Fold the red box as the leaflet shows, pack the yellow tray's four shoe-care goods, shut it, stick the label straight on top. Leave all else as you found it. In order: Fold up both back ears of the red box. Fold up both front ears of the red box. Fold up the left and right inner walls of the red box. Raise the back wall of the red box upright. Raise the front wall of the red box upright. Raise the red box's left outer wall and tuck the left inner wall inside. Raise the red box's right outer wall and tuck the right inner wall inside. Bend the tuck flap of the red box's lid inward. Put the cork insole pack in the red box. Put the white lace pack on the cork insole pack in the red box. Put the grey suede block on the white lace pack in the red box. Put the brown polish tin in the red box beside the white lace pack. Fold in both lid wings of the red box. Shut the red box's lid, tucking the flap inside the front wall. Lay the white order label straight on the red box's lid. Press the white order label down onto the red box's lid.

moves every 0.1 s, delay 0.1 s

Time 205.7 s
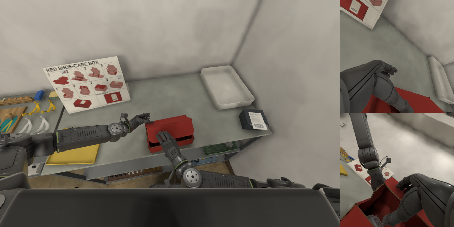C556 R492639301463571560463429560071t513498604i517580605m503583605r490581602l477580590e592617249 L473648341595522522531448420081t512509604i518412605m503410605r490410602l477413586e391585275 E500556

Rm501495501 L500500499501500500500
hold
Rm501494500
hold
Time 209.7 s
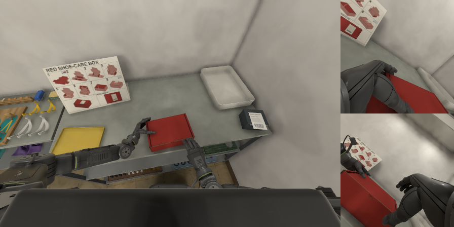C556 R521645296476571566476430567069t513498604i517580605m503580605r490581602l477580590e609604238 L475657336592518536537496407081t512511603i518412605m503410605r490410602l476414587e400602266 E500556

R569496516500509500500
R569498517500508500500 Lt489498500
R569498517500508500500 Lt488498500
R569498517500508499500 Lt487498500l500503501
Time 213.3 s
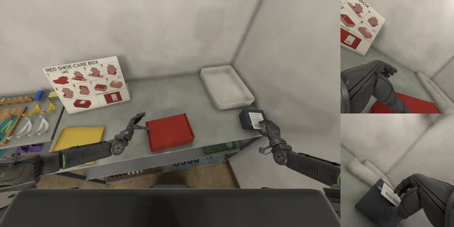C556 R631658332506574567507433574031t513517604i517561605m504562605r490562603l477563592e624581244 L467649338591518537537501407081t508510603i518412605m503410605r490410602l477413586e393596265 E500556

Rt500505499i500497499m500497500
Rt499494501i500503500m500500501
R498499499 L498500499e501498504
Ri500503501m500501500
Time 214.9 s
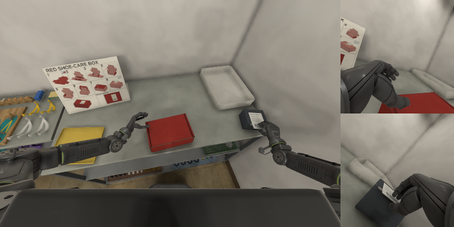C556 R630659332506574567507433574013t513525604i517550606m504552605r490550603l477557592e624581244 L469648338589535529519529406050t513491605i518428605m503431605r490431602l477434593e392594267 E500556

Rt500504500i500494500m500495500r500494499l500494500 L505496499514510518500t500497500i500505500m500505500r500505500l500499499
Rt500504500i500494499m500495500r500495500l500494500 L505496499514510518500t500497500i500505500m500503500r500503500l500501500
Rt500499500i500499499m500495500l500494500 L506496499514510517500t500500499i500501500r500503500
R499498499t500502500i500496499m500499500r500496500l500493500 L506496499514510517500t500496499i500503499m500502499
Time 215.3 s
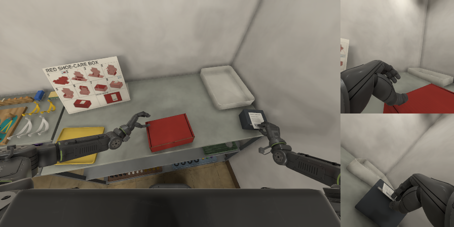C556 R631658332506574567507433574006t513528605i518546606m504547606r490544602l477550592e624581244 L471648338583549526501545411035t513485605i518437605m503438605r490438602l477436592e392592269 E500556

R500487500t501508497i500494498m500499498r500496500l500492500 L506496499514510517500t500498500i500501500m500501500
R500473501t502515495i500492498m500498498r500498499 L506497498513510518500t500497500i500501500m500501500
R500453502t502517494i499491497m500497498r500497498 L505496498514510518500t500492499i500504500m500502500
R498440501t501512496r501496498 L505496498514510518500t500498500i500501500m500501500e498492507
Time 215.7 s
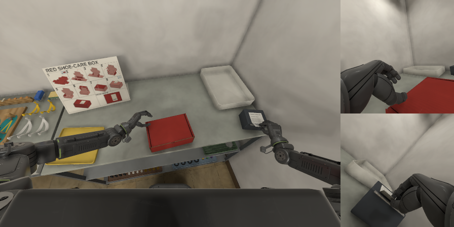C556 R630655332506574566507433574000t513532604i518543605m504545604r489541603l477542592e625578243 L473647338577559525484556419031t513483604i518439605m503439605r490439602l477437592e391590270 E500556

R486436499502499500500t500509497i499491496r500499499 L505496498514510518500t500501500m500499500e499492507
R472442497503497500500i499490496m500497499 L506496498514510518500m500499500e499493507
R454458495505495501500m500496499l500499499 L506496498514510518500
R441475492506494501500t501509497 L506496498514510518500i500499500
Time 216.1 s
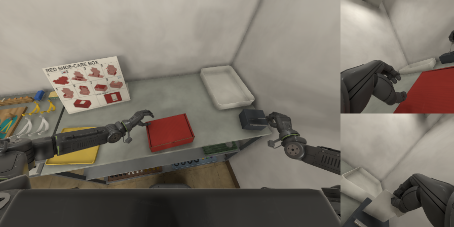C556 R626634332505573568506432573000t513534603i518542605m503545604r490539601l477541592e630561241 L475646338565571528460563433029t513481604i518440605m503440605r490439602l477437592e391588272 E500556

R432489490507493501500 L506497498514510518500
R429495489507493501500 L507496498514510517500
R428498488507493501500 L506497498514510517500
R428499489507493501500 L506497498513510517500
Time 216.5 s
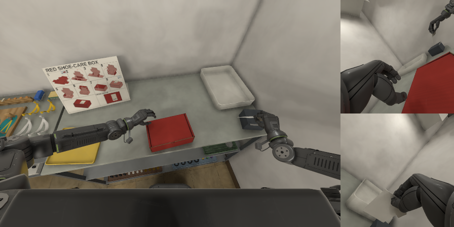C556 R604630330500568573502427568000t513534603i517542605m503544605r490540601l477540591e630560240 L477645337553578533441562449030t513482604i518439605m503440605r490439602l477437592e390586273 E500556

R427499489507493501500t501510496m501496498 L506497498513510518500
R428499489507493501500 L506497498513509517500
R428498488507493501500 L505497498510506512500
R428498488508493501500e485542506
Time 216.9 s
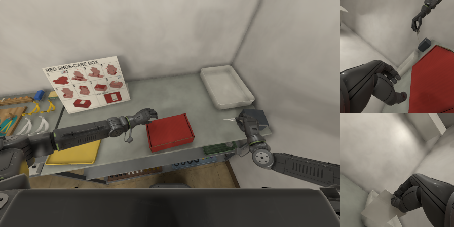C556 R581629327494563578497422563000t513534603i517542605m504544605r490540601l477540591e628570241 L478645337541582540424555465030t513482604i518439605m503440605r490439602l477437592e391586273 E500556

R428498488508492501500
R428499489507492501500
R428499489507493501500
R428498489507493501500m500495497
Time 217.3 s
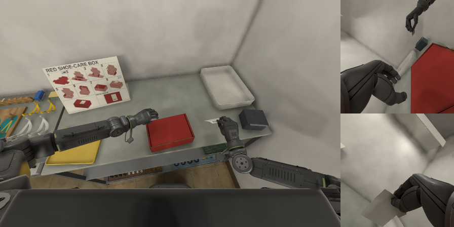C556 R557629324487556582493417556000t513534603i517542605m504544605r490540601l477540591e623584243 L479645337539582542422554468030t513482604i518439605m503440605r490439602l477437592e391587272 E500556

R428499489507493500500
R429500490506493500500e463545510
R429503491505494501500e458544511
R429506493504495501500e453543512
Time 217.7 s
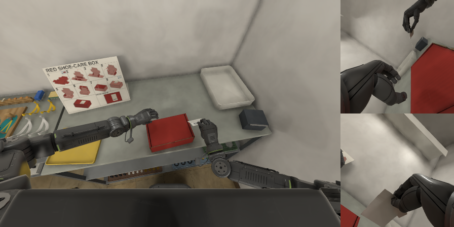C556 R534629321482550585490413549000t513534603i517542605m504544604r490540601l477540591e612600245 L479645337539582542422554468030t513482604i518439605m503440605r490439602l477437592e391587272 E500556

R429511496e447542511
R433513498e445537510
R451511498
R473506498500499500500
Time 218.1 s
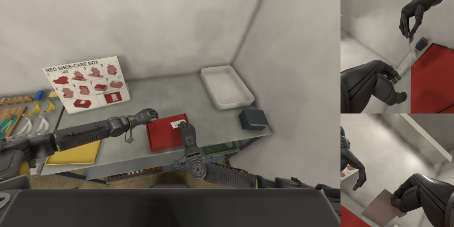C556 R511632320479547586489412546000t513534603i517542605m504544604r490540601l477540591e596614248 L479644337539582542422554468030t513482604i518439605m503440605r490439602l477437592e391587272 E500556

hold
R500500499
hold
hold
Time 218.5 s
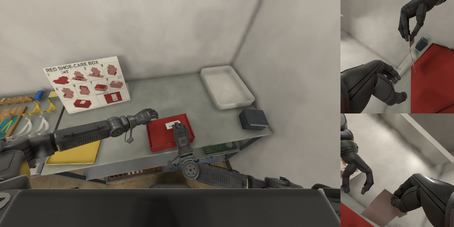C556 R507633320478547586489412546000t513534603i517542605m504544604r490540601l477540591e590617249 L479645337539582542422554468030t513482604i518439605m503440605r490439602l477437592e391587272 E500556

Rt501509497m500495497
hold
R502500499 L501499498
hold
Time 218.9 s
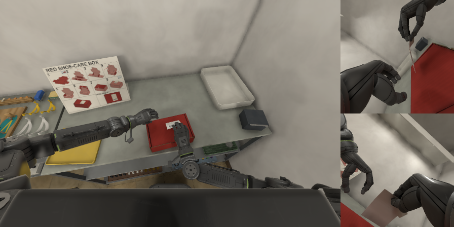C556 R507633320478547585489412546000t513534603i517542605m504543604r490540601l477540591e590617249 L479645337539582542422554468030t513482604i518439605m503440605r490439602l477437592e391587272 E500556

hold
hold
hold
R499503506500499501500
R498507513499499503500
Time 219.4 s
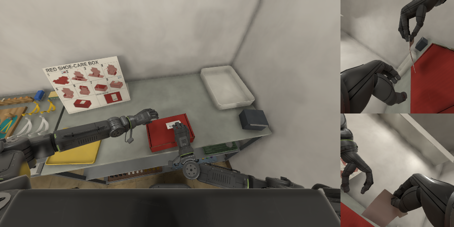C556 R507633320478547585489412546000t513534603i517542605m504543604r490540601l477540591e590617249 L479645337539582542422554468030t513482604i518439605m503440605r490439602l477437592e391587272 E500556

R496510519499498505500
R496511519499498505500
R497510514
R499510507 L503500499
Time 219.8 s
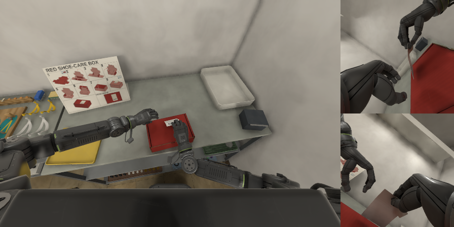C556 R506637326474547585492412546000t513534603i517542605m504543604r490540601l477540591e588617252 L479645337539582542422554468030t513482604i518439605m503440605r490439602l477437592e391587272 E500556

R501511498 L515500501
R502514490 L529501504
R504517487 L539502506
R504518486 L543502507500501501500
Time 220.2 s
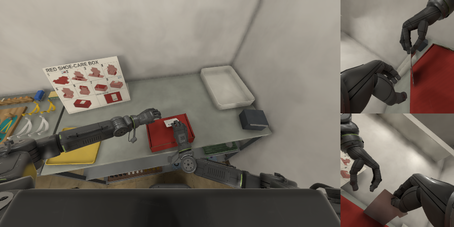C556 R506641325473547584492412546000t513534603i517542605m504543604r490540601l477540591e587618253 L484645338540582542422554468030t513482604i518439605m503440605r490439602l477437592e394591272 E500556

R504519487 L544502508
R503519488 L544504507
R503520490 L541509507
R502520491 L537514505
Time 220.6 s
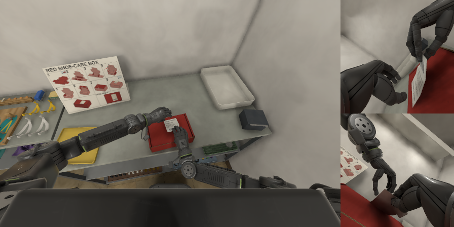C556 R507647322473547584492412546000t513534603i517542605m504543604r490540601l477540591e586619250 L498646341539582541421553468030t513482604i518439605m503440605r490439602l477437592e404601274 E500556

R502515494 L525517503
R501508496 L514517500
L503514499
L498511498
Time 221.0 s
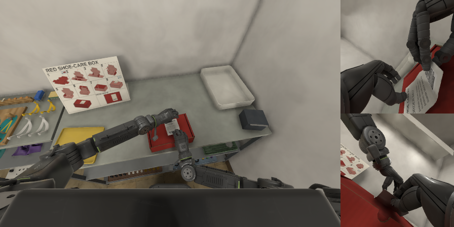C556 R507651320473547584492412546000t513534603i517542605m504543604r489540601l477540591e585620249 L506652342539582541421553468030t513482604i518439605m503440605r490439602l477437592e413607275 E500556

Ri500492497m500495497
Lt500502501
Lt500505501
L500503500t500506502
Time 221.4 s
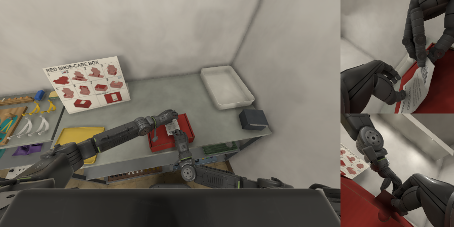C556 R507652320473547584492412546000t513533604i518542605m503543603r489540601l477540591e585620249 L506653342539582541422553468025t512477603i518439605m503440605r490439602l477437592e413607276 E500556

Lt501508502
hold
Rt500505499i499497499m500498499 Lt501510502
R500498500t500501500i500501500m500500501 Lt501511502
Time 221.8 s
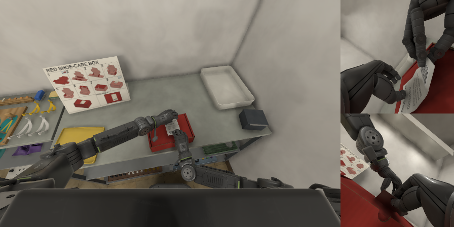C556 R507652320473547584492412546000t513533604i519541605m503543603r489540601l477540591e585620250 L506653342539582541422553468025t512477604i518439605m503440605r490439602l477437592e413607276 E500556

R500497501497500500500t500499500m500501500r500501500l500501500e503498504 Lt501512502
R500496503493500499500t500498500i500502501m500502500r500502500l500502500 Lt501513501
R500496505487500497500t500498500i500503501m500503500r500503500l500503500
R500495506482500495500t500498500i500504501m500504500r500504500l500504500 Lt501514501
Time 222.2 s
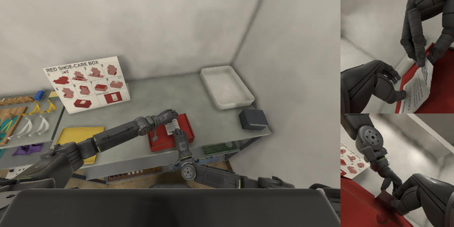C556 R507651321474549583492413549000t513531604i518541605m503544604r489541601l477541591e586619250 L506653342539582541422553468025t513478604i518439605m503440605r490439602l477437592e413607276 E500556

R499495506479500494500t500490500i500513501m500509501r500512501l499513501 Lt501515502
R499496504477500494500t499488500i500514500m500509501
R499497502476500494500t499487500i500509499r500510501 Lt500516502
R500498500476499494500t499491500i500505499m500504501r500505500l500506500 Lt501517501
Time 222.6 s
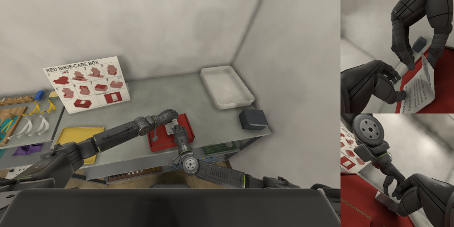C556 R507650322478570568487429569018t514522604i518553606m503553605r489552602l476553592e588618250 L506653342539582541422553468026t513479604i518439605m503440605r490439602l477437592e413607276 E500556

R500499497479499495500t498494499r500503500
R501500494483499496500 Lt501518501
R501500491489500497500t498497500 Lt500518501
R501499494494500498500t500504501 Lt499519501
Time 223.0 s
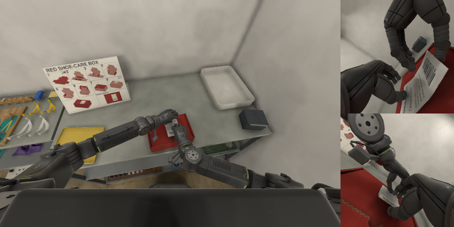C556 R507651321482584550483447583028t512515603i518556606m503555605r489556602l476557592e590617252 L506653342539582541422553468027t514479604i518439605m503440605r490439602l477437592e413607276 E500556

Rt501507501
R500500500t501507501 Lt500520501
Rt500505500
Lt500521500
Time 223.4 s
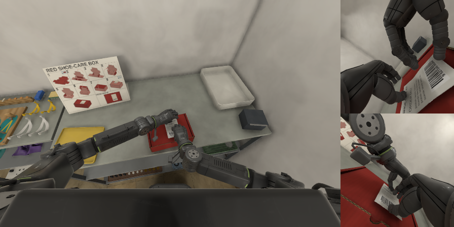C556 R507651320483586547483450585022t513521605i518556606m503556605r489556602l476557592e590616253 L506653342539582541422554468028t513480604i518439605m503440605r490439602l477437592e413607276 E500556

hold
Lt500521500
R499500500
Lt500521500
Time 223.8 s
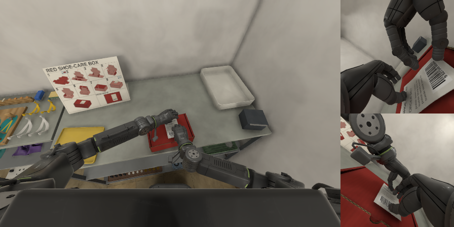C556 R507651320483586547483450585020t512523604i518556606m503556605r489556602l476557592e590616253 L506653342539582542422554468028t513480604i518439605m503440605r490439602l477437592e413607276 E500556

hold
R499500500
Lt500521501
hold
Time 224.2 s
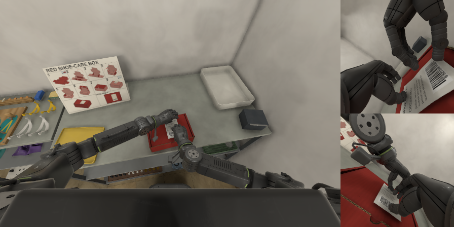C556 R507651320483586547483450585020t512523604i518556606m503556605r489556602l476557592e590616253 L506653342539582541422554468028t513481603i518439605m503440605r490439602l477437592e413607276 E500556

hold
R503500484t500495500i500505500m500505500r500505500l500506500
R507501469
R511504456502499500500
R511509453506499501500
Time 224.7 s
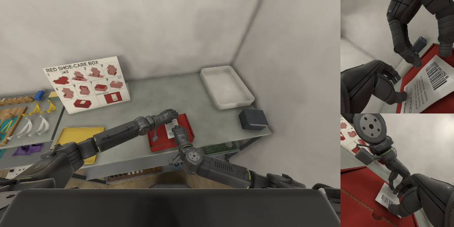C556 R508651316483586547483450585026t512520605i518559606m503559605r489559602l476561592e591616251 L506653342539582541422554468029t513481604i518439605m503440605r490439602l477437592e413607276 E500556

R509518460511498501500
R505527469516498502500 Lt500521500
R501533480519497502500
R498535487520496502500 L499505497
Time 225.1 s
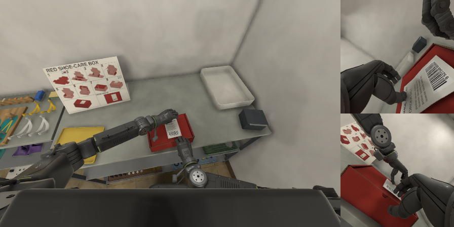C556 R511655304481581555482442579030t512518604i518561606m503560605r489561602l476563592e595615241 L506653342539582542422554469029t512481604i518439605m503440605r490439602l477437592e413607276 E500556

R495531500518496502500 L502505488
R493526510515496501500 L505504477
R494516512510497501500 L507504468t503520500
L508504464t507519500
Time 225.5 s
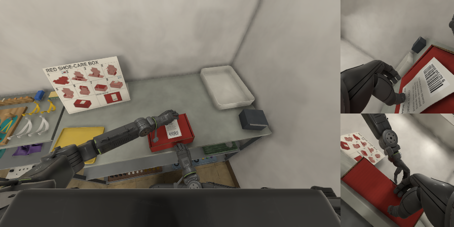C556 R511665301477569569481427566030t512518604i518561606m503560605r489561602l476563592e590618239 L506653341539582542422553469030t509482604i518439605m503440605r490439602l477437592e414609273 E500556

L508505462t510516500
L509505462t511514501
L509505462t516512501
Rm500502500 L507503464499499499500t517510501
